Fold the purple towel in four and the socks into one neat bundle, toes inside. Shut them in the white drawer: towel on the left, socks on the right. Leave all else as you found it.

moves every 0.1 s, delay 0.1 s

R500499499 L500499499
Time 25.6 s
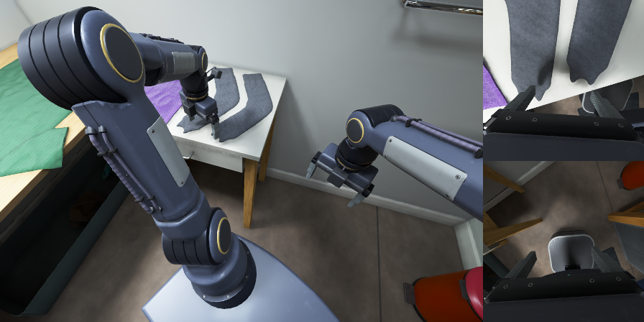C555 R560628317500600500575500433110e577538247 L471632375500600500574500433110e460535308 E542555

R500497499 L500497499
R500491499e500492500 L500491499e500492500
R500483499e500483500 L500482498e500483500
R500475499e500477499 L500475499e500477499
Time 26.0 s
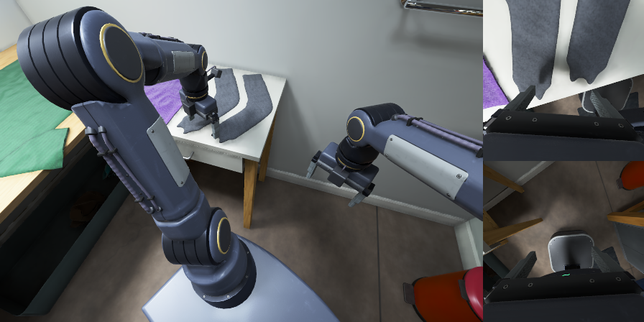C555 R560627317500600500575500433110e577537247 L471632375500600500574500433110e460535308 E542555

R500473498e500477499 L500472499e500477498
R500474499e500478499 L500474499e500478499
R500477499e500478500 L500476499e500478499
R500479499e500479500 L500478499e500479500
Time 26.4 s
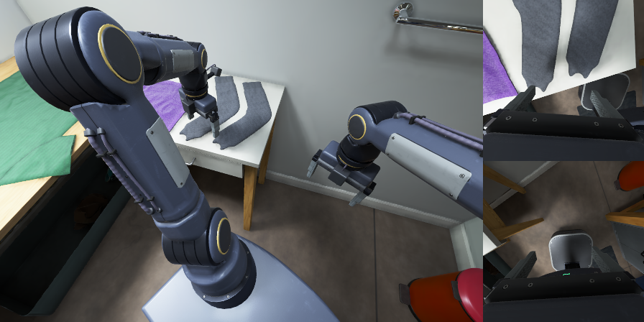C555 R560626317500600500575500433110e577537246 L471630375500600500575500433110e460535307 E542555

R500480498e500479501 L500479499e500479501
R500480498e500479501 L500480499e500479501
R500483499e500479502 L500483498e500479503
R500490499e500486503 L500490498e500486503
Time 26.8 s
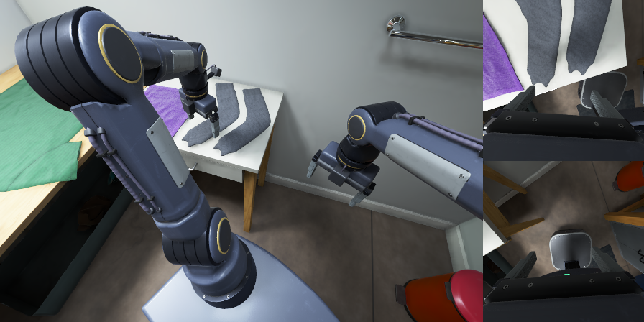C555 R560627317500600500575500433110e577537247 L471631376500600500574500433110e460535308 E542555

hold
hold
hold
hold
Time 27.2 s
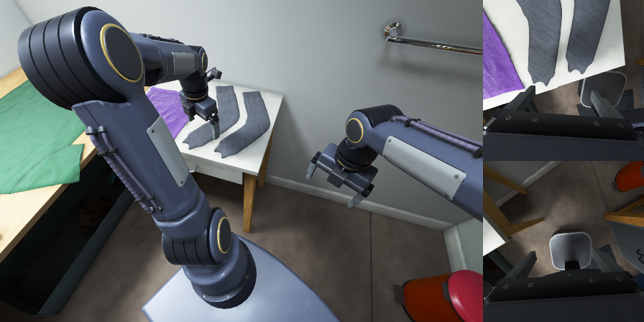C555 R560628317500600500575500433110e577538247 L471632375500600500575500433110e460535308 E542555

hold
B501503502
B502511507
B505522513
B507532520
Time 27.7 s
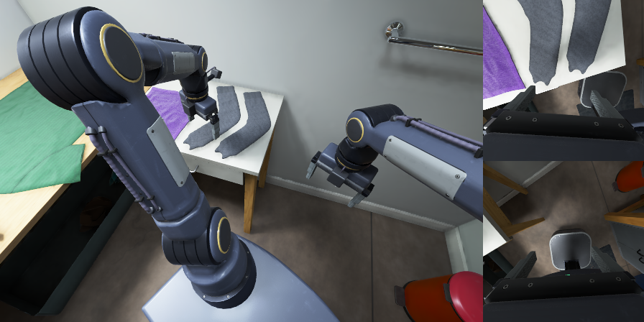C555 R560627317500600500575500433110e575538250 L471632376500600500575500433110e458535310 E542555

B509541526
R499500500 L499500500 B510550531
B511557535
B512563539
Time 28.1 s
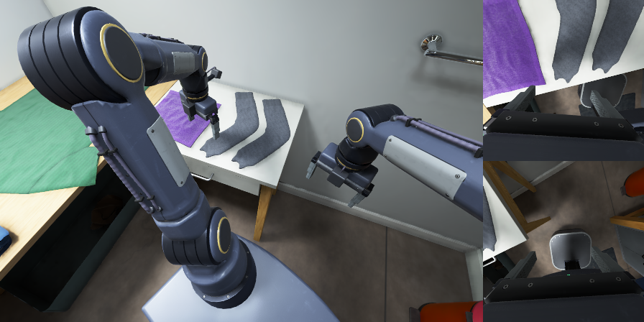C555 R560628317500600500575500433110e575538251 L471632376500600500574500433110e457535310 E542555

B512567542
B513570544
B513571545
B513569543
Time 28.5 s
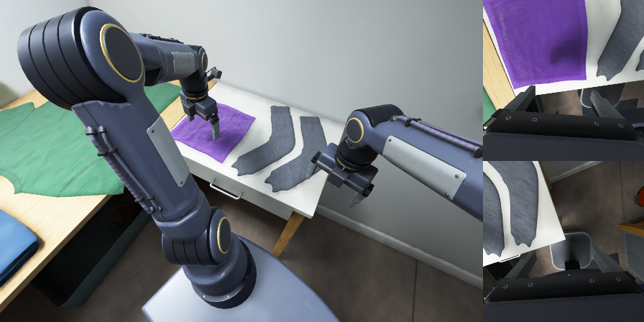C555 R560628317500600500575500433110e575538251 L471632375500600500574500433110e457535310 E542555

B512567542
B512562539
B511558537
B510551532
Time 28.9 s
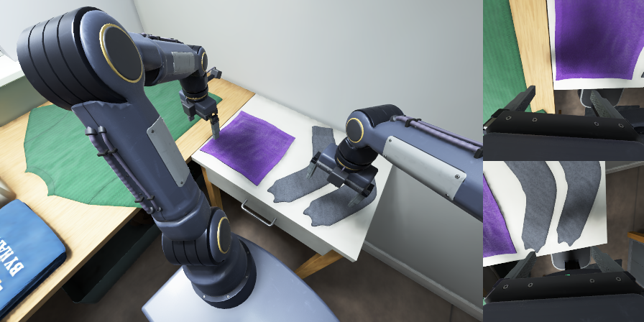C555 R560628317500600500575500433110e575537250 L471632375500600500575500433110e457535309 E542555

B509543527
B508534521
B505525516
B503514509
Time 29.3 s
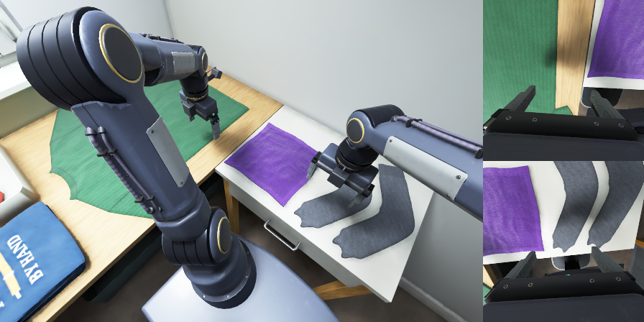C555 R560628316500600500575500433110e577537247 L472632375500600500574500433110e459535308 E542555

hold
hold
hold
hold
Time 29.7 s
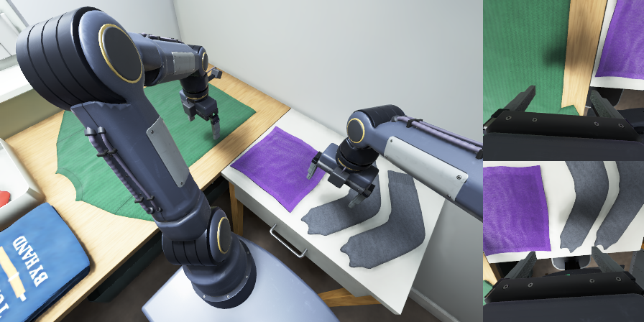C555 R560628317500600500575500433110e577538247 L471632375500600500574500433110e460535308 E542555

hold
hold
hold
E499500
E484502
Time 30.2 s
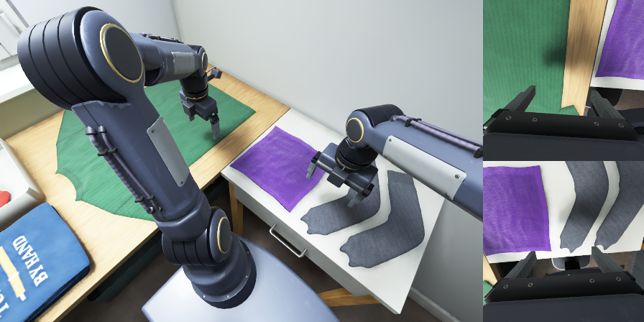C555 R560628317500600500575500433110e577538247 L471632375500600500575500433110e460535308 E542555

E456506
E421510
E394514
E381515
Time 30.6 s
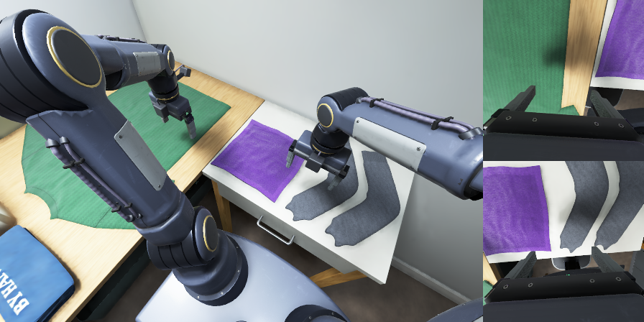C557 R537627329500600500589500454110e571537266 L437632363500600500589500454110e442535295 E528557

E388514
E415511
hold
hold
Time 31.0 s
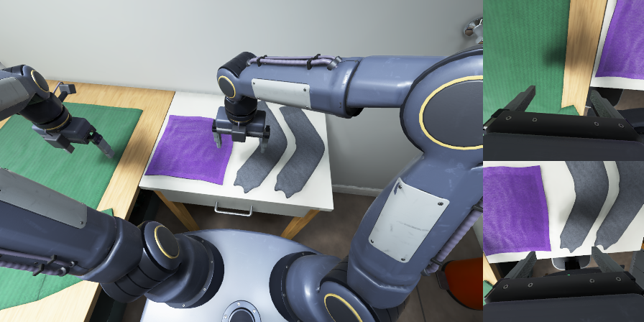C560 R497626335500600500600500492110e553536291 L391631328500600500600500492110e423534267 E505560

hold
hold
hold
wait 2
R499503507500493500460 L506502509500507500460
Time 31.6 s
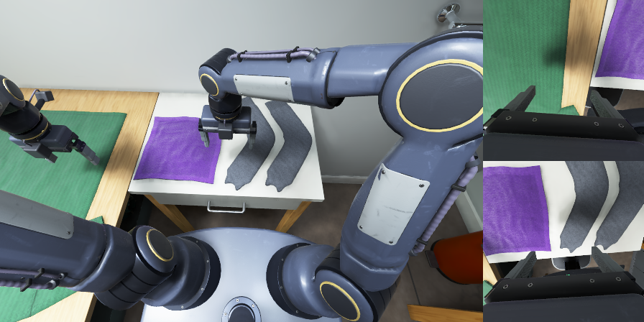C560 R494626335500600500600500495110e552536292 L389631325500600500600500495110e422534265 E503560

R496507517500486500460 L513505521500514500460
R494511526500480500460 L519508532500521500460
R493512530500476500460 L522508538500525500460
R493513532500474500460 L524509541501527500460
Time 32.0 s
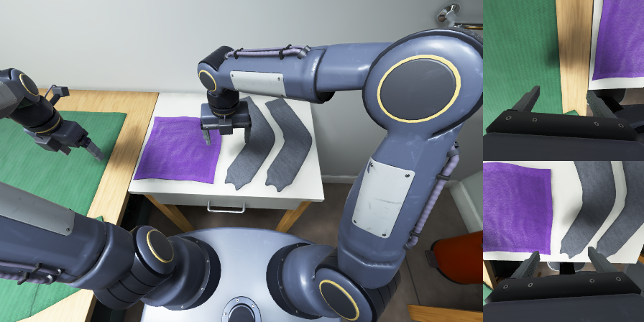C560 R492629343500600500599500517081e548541300 L394633335500600500596500473078e419536273 E503560

R492514534501473501460 L524509542501528500460
R492514533501473501460 L524510541501528500461
R492514534500472500465 L525510542500528500500
R492514534500472500500 L525510542500528500500
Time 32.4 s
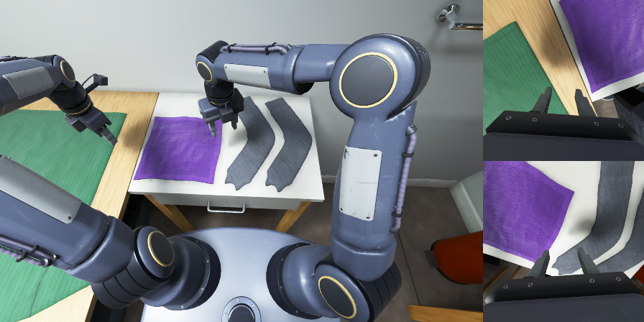C560 R488635357500600500585500553041e544551312 L404638352500600500578500438031e416542287 E503560

R492514533501473500500 L524509542501527500500
R493513531501474500500 L523509540501527500500
R492514530500474501500 L524510540501527500500
R493517530500474501500 L522514537501526500500
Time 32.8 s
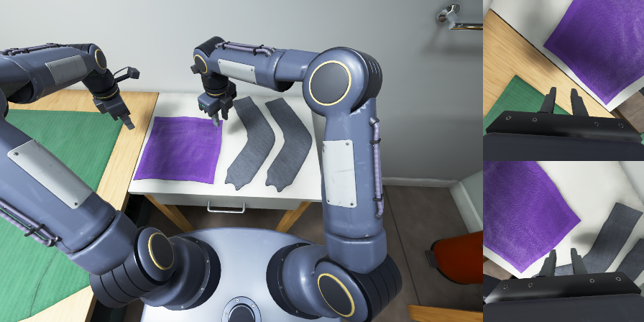C560 R485641371500600500559500581028e539563321 L413642370500600499548499412028e415550301 E503560

R493520529501474500500 L521517535501525500500
R493525527501472500500 L519523532500525500500
R495526522501474500500 L516526528500523501500
R497524517500478500500 L513524521501519500500
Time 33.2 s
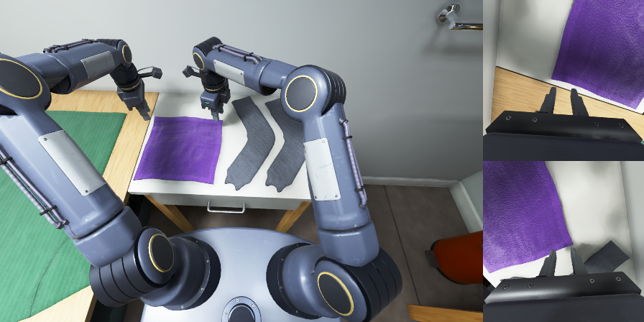C560 R482651383500600499524501597028e533577328 L421651384500600499513499401028e416561314 E503560

R498517511501484500500 L509517514501514500500
R499510505501490501500 L504509507501508500500
hold
R501499499500500500500
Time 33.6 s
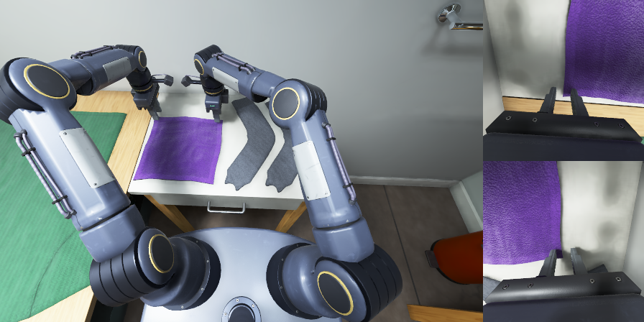C560 R481657387500600500504500600028e532582329 L424657390500600500496500400028e417566318 E503560

hold
L501499499
hold
hold
L501498498
